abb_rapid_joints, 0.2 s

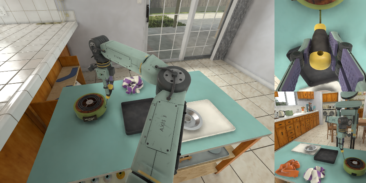R joints 50 104 -87 81 -77 96 -26, 800 -86 205, 0 -1 -100, 84 -54 0, 31. Torso joints 608. Base. Head -22 40. Camera 235 -32 642, 71 -29 -64, -37 -93 0
MoveAbsJ [49.8,103.9,-86.8,80.8,-77.1,95.6,-25.7], vmax, fine, tool0;
g_MoveTo 31.1;
Set_torso [608.1];
Set_base [0.0,0.0,0.0];
Set_head [-21.9,40.0];

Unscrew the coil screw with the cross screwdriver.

MoveAbsJ [53.6,101.1,-82.6,83.4,-75.6,90.0,-25.5], vmax, fine, tool0;
g_MoveTo 0.0;
Set_base [-0.2,-0.1,0.0];
